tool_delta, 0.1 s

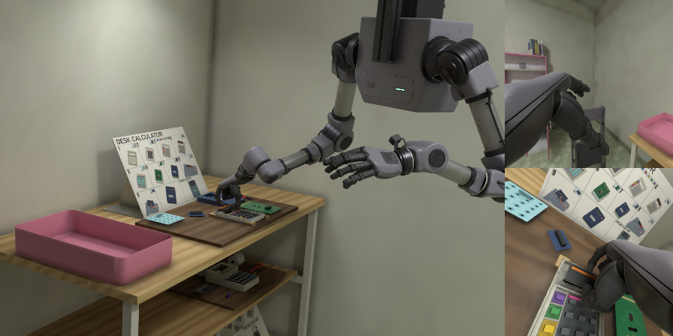R -45 611 2110, 0 100 0, -78 0 63, 13, tips 15 26 109, 22 63 110, 5 45 62, -12 42 56, -28 40 51. L 222 308 1392, -80 59 14, 50 52 69, 96, tips 15 12 123, 26 -105 124, 5 -106 125, -16 -106 122, -40 -102 103. Base. Camera 1433, 1 21 98, 100 -7 0

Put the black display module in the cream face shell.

R500500502501502498487t501509497i499491496m500500500r500500500l500500500 L500500500
